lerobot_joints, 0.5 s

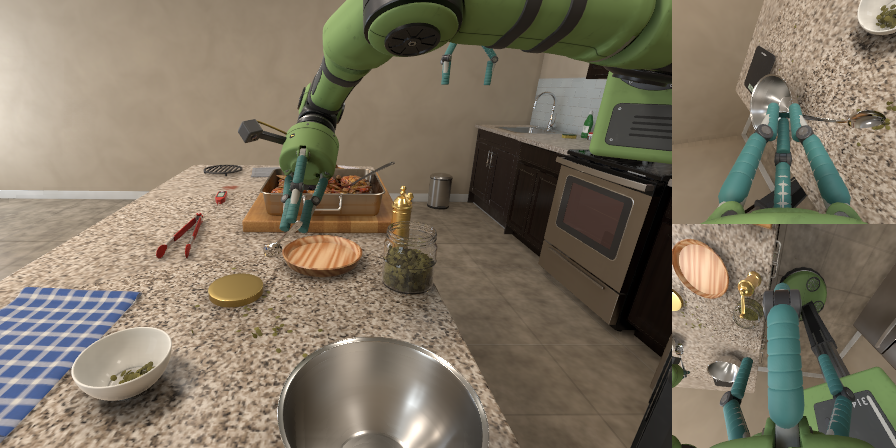R joints 108 14 -79 93 -71 104 -97, 414 1 404, 0 0 -100, 0 -100 0, 102. L joints 102 60 -125 94 74 -115 -53, 369 507 234, -46 66 -59, 88 27 -39, 15. Torso joints 918. Camera 17 795 403, 65 -67 -36, -72 -69 1
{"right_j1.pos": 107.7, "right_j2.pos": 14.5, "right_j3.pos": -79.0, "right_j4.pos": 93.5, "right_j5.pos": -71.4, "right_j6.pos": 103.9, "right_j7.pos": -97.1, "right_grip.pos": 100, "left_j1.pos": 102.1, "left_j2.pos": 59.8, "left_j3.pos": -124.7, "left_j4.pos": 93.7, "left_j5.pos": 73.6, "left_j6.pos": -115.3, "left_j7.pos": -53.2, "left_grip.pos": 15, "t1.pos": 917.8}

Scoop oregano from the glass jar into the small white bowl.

{"right_j1.pos": 107.7, "right_j2.pos": 14.5, "right_j3.pos": -79.0, "right_j4.pos": 93.5, "right_j5.pos": -71.4, "right_j6.pos": 103.9, "right_j7.pos": -97.0, "right_grip.pos": 100, "left_j1.pos": 103.5, "left_j2.pos": 53.2, "left_j3.pos": -121.5, "left_j4.pos": 95.3, "left_j5.pos": 117.5, "left_j6.pos": -109.3, "left_j7.pos": -24.2, "left_grip.pos": 0, "t1.pos": 917.5}
